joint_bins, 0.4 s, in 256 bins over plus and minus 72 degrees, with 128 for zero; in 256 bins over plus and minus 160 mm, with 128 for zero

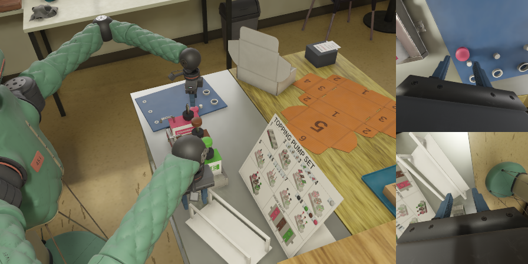R joints 119 61 -108 121 -75 89 -42, 640 -299 202, 0 0 -100, -99 -17 0, 46. L joints 93 61 -93 110 91 -89 -146, 725 346 74, 0 0 -100, 26 96 0, 54. Torso joints 529. Camera 597 -959 1082, 8 73 -68, 99 -16 -6

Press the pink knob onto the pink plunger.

128 128 128 128 128 128 128 106 127 128 126 128 126 131 128 125 127
